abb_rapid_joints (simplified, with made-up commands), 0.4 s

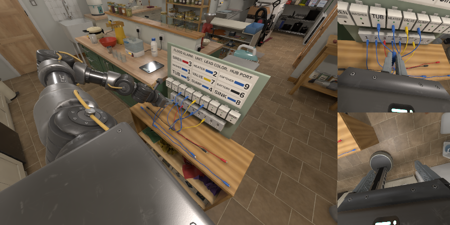R joints -20 134 30 127 -64 33 155, 391 -383 443, 0 0 -100, 0 -100 0, 110. L joints 57 91 -86 126 -13 -28 -88, 478 467 243, 76 -11 -64, -14 -99 0, 11. Torso joints 870. Base. Head 48 47. Camera 103 59 745, 46 51 -73, 74 -67 0
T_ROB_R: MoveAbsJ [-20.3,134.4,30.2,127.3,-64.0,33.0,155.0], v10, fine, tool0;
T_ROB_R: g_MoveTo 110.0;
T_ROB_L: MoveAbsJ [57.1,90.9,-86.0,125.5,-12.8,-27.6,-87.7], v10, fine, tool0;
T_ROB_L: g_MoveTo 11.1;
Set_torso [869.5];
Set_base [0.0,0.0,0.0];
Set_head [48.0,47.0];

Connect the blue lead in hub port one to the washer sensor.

T_ROB_R: MoveAbsJ [-20.5,134.5,30.2,127.1,-63.9,33.0,154.9], v10, fine, tool0;
T_ROB_L: MoveAbsJ [56.6,91.0,-83.5,111.3,-14.0,-20.6,-84.4], v300, fine, tool0;
T_ROB_L: g_MoveTo 0.0;
Set_head [47.8,47.0];
